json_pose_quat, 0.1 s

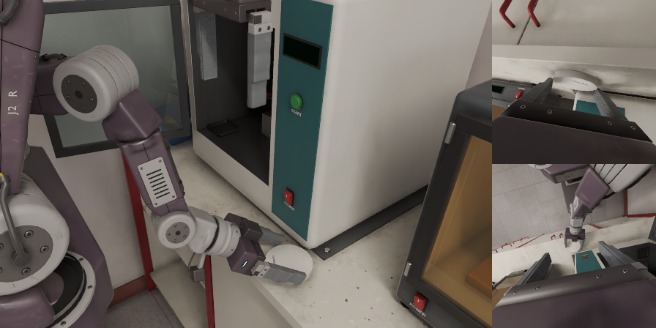R 379 -149 1291, 0 0 -100, 0 100 0, 110. L 488 -176 905, 79 -25 -56, 31 95 1, 96. Camera 82 -604 1506, 49 68 -54, 82 -58 0
{"right": {"position": [0.379, -0.149, 1.291], "rotation": [0.000, 0.000, -1.000, -0.001], "gripper": 0.110}, "left": {"position": [0.488, -0.176, 0.905], "rotation": [0.462, 0.140, 0.873, -0.071], "gripper": 0.096}}

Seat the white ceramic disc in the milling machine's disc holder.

{"right": {"rotation": [0.000, 0.000, -1.000, 0.000]}, "left": {"position": [0.487, -0.176, 0.909], "rotation": [0.464, 0.139, 0.872, -0.071], "gripper": 0.079}}
